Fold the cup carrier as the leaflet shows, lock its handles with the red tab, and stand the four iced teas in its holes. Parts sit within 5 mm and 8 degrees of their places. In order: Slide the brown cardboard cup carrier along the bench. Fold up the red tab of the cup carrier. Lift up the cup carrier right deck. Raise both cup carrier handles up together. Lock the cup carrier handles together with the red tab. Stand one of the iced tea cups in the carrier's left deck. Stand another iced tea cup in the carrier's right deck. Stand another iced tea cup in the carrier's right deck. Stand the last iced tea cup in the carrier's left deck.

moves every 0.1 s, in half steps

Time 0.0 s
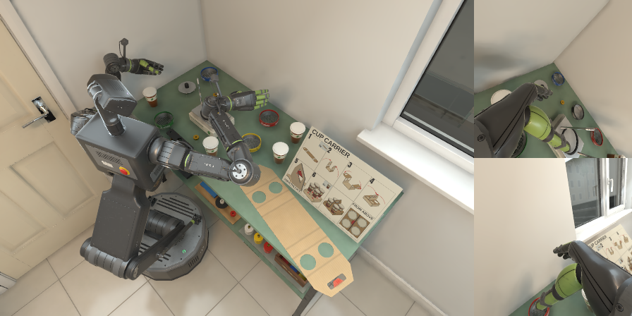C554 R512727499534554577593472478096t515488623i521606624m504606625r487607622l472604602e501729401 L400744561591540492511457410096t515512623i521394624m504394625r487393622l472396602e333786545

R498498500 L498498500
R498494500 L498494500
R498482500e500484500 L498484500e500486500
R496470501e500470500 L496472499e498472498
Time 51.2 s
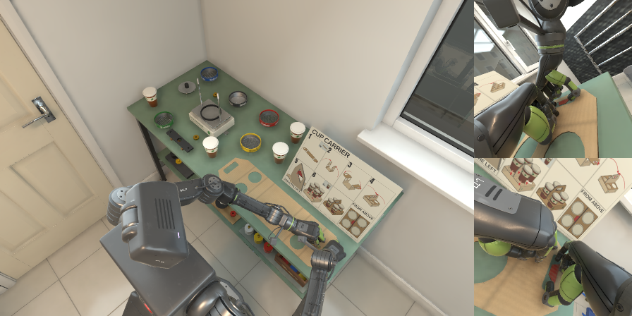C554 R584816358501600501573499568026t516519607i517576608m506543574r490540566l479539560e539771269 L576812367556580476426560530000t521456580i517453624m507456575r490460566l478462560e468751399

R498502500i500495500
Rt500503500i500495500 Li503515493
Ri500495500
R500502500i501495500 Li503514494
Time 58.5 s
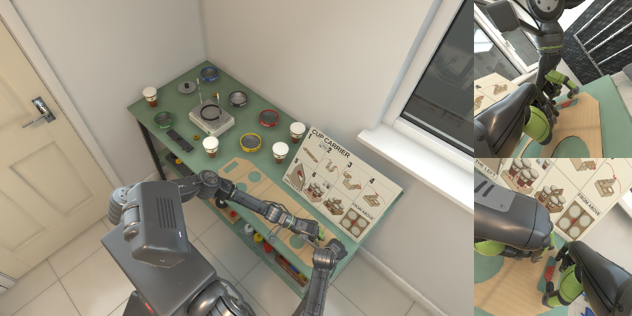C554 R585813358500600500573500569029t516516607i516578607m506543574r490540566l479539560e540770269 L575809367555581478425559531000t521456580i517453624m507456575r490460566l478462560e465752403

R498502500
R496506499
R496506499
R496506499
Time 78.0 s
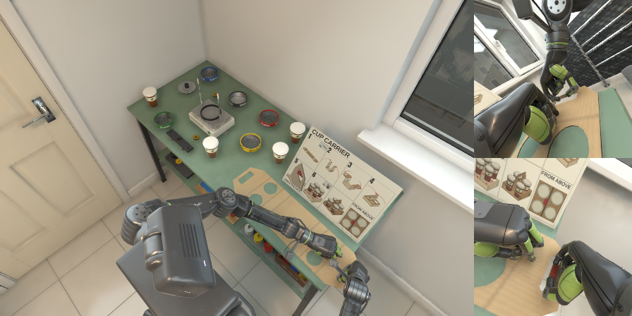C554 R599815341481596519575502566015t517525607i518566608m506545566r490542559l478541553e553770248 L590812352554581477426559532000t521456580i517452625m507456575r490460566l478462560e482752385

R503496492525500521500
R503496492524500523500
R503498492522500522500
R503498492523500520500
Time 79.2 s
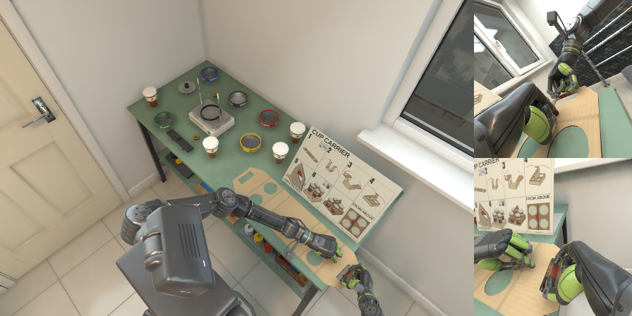C554 R599813340453571553575501566015t518525607i518566608m506545566r490542559l478541553e550772247 L590812352554581477426559532000t521456580i517452625m507456575r490460566l478462560e482752385

hold
hold
R501502494503500505500
R503502492508500510500
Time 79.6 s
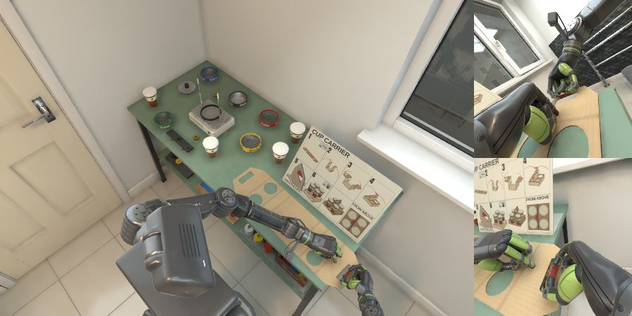C554 R599813340451568554575501566015t518525607i518566608m506545566r490542559l478541553e550772247 L590812352554581477426559532000t521456580i517452625m507456575r490460566l478462560e482752385

R506502491510500510500
R506502489509500508500
R506504489
R506504489
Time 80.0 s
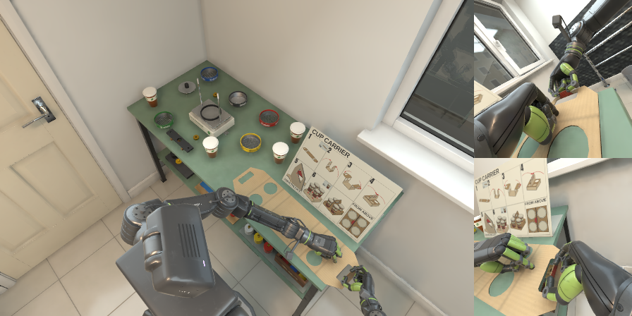C554 R600813339448563558575500567015t518525606i518565608m506545566r490542559l478541553e549773249 L590812352554581477426559532000t521456580i517451625m507456575r490460566l478462560e482752385

R506506491494500497500 L493522505
R503506492489500492500
R501506494486500489500
R500506498484500487500t500503500i500496499
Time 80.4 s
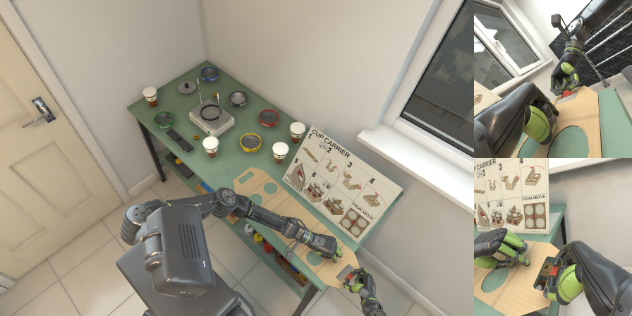C554 R602814337453571552575501566011t517527605i518561606m506545566r490542559l478541553e550772247 L590812352554581477426559532000t521456580i517452625m507456575r490460566l478462560e482752385

R500504500484500487500
R500502500486500487500t500501501i500499501
Rt500501500i500499501m500499501r500500501
Rt500501500l500500501
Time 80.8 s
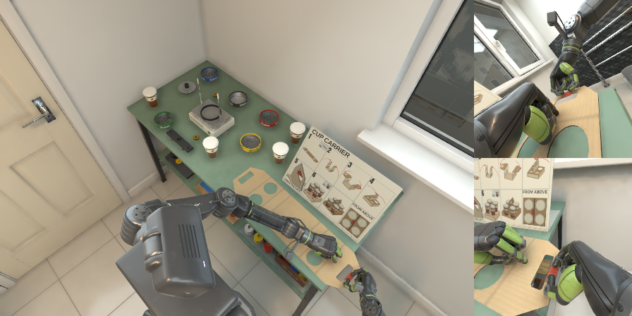C554 R602815337458578547575501566007t518529606i518559607m506544566r490542559l478541553e551770245 L590812352554581477426559532000t521456580i517452625m507456575r490460566l478462560e482752385

Rt500502500i500499500
Ri500498500m500500501
hold
R498502500t500501500i500498500
R498504500t500502500
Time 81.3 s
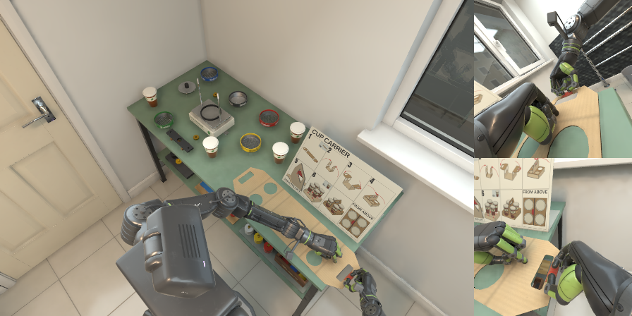C554 R602815337458578547575501566005t518531606i519557607m506544567r490542560l478541554e551770245 L590812352554581477426559532000t521456580i517452625m507456575r490460566l478462560e482752385

R498506500i500498500
R498508500498500500500t500502500
R498510500t500503499i501497499m500500499r500500499l501500499
R498498500500500500500t500503499i501496499m500501498r500500498 L493520505
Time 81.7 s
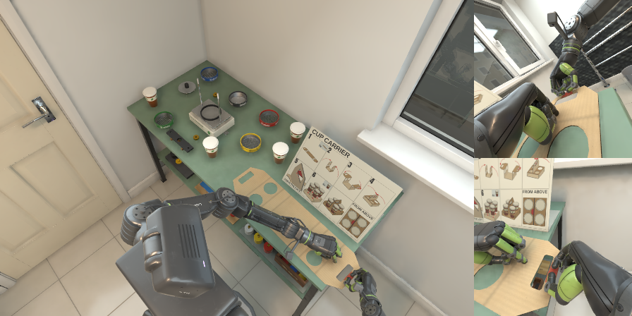C554 R602815337458578547575501566001t519534605i519556606m506544567r490542560l478541554e551770246 L590812352554581477426559532000t521456580i517452625m507456575r490460566l478462560e482752385

Rt499503499m500500497l500501498
Rt499503500i500497500m500501497r500501498
Ri500498500l500501498
Rt499503499i500498500r499501498
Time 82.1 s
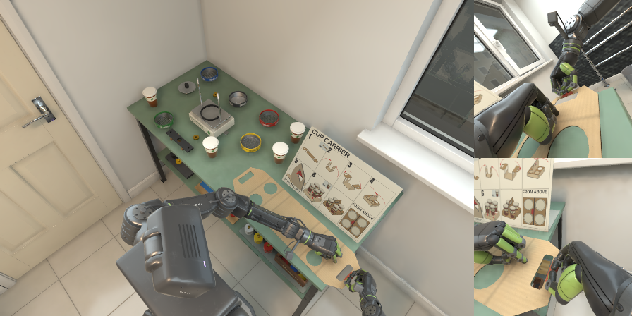C554 R602815337458578547575501566000t519537605i520552606m506545563r490543557l478542552e551770245 L590812352554581477426559532000t521456580i517452625m507456575r490460566l478462560e482752385

Ri500498500
R498498502t499501500i500499501r499500500
R498492502498500500500t499496501i499507501m500500502r500499502l501499503
R495486503t499490502i498515501m500499508r500498506l501497505
